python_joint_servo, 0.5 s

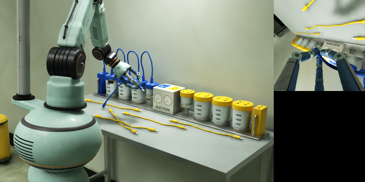R joints -29 36 113 -73 52 43, 494 71 184, 41 -60 -68, 73 66 -15, 8, tips 0 -14 145, 10 5 146, -10 5 145. Torso joints 315. Base. Camera -921 -1147 676, 73 63 -27, 66 -76 0
arm.servo_j([-0.505, 0.623, 1.980, -1.268, 0.908, 0.759])
arm.gripper.move(0.008)
arm.move_thumb(0.000, -0.014, 0.145)
arm.move_index(0.010, 0.005, 0.146)
arm.move_middle(-0.010, 0.005, 0.145)
torso.move(0.315)
base.move(0.000, 0.000, 0.000)

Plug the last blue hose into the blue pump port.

arm.servo_j([-0.400, 0.423, 2.031, -1.107, 0.674, 0.648])
arm.gripper.move(0.017)
arm.move_thumb(0.000, 0.008, 0.132)
arm.move_index(-0.018, -0.011, 0.123)
arm.move_middle(0.017, -0.010, 0.123)
